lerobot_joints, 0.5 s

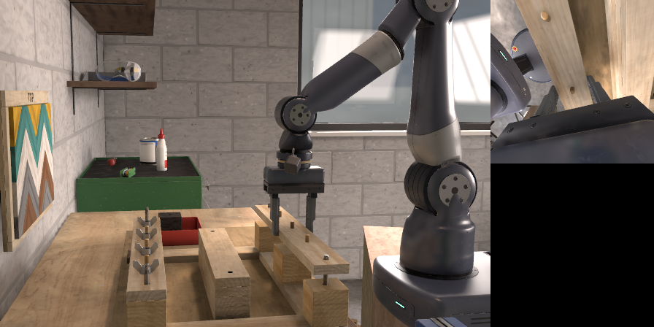R joints 1 12 113 0 54 -91, 364 -5 141, 1 0 -100, 100 1 1, 57. Torso joints 545. Base. Camera 634 1034 403, -16 -98 -13, -99 17 1
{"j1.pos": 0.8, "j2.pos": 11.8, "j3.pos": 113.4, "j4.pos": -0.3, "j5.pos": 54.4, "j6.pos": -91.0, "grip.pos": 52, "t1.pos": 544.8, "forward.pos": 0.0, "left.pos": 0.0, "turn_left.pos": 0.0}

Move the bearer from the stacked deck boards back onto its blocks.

{"j1.pos": 0.8, "j2.pos": 14.8, "j3.pos": 115.0, "j4.pos": -0.3, "j5.pos": 49.8, "j6.pos": -91.0, "grip.pos": 41, "t1.pos": 544.9, "forward.pos": 0.0, "left.pos": 0.0, "turn_left.pos": 0.0}
